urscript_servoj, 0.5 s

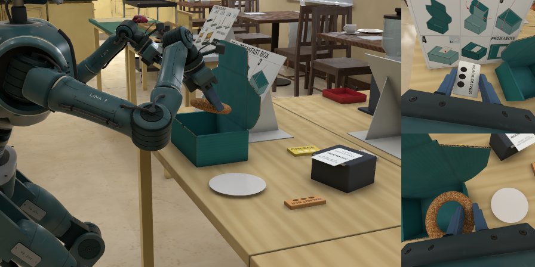R joints 68 34 -51 112 -127 103 52, 520 -142 175, 52 5 -86, 11 -99 1, 21. L joints 27 52 -4 125 -126 85 20, 498 298 186, 74 -19 -65, -24 -97 1, 47. Torso joints 277. Base. Camera 126 -1481 543, 24 92 -31, 97 -25 0
servoj([1.1915, 0.5919, -0.8972, 1.9477, -2.2216, 1.8029, 0.9059]) # right
rq_move(207) # right
servoj([0.4735, 0.9009, -0.0628, 2.1886, -2.1925, 1.4766, 0.3457]) # left
rq_move(146) # left
set_torso([0.277])
set_base([0.000, 0.000, 0.0000])

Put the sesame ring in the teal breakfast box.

servoj([1.3851, 0.3149, -1.1248, 1.6942, -2.1307, 1.7814, 1.0647]) # right
rq_move(219) # right
servoj([0.4775, 0.9015, -0.0627, 2.1885, -2.1891, 1.4791, 0.3463]) # left
rq_move(156) # left
set_torso([0.276])
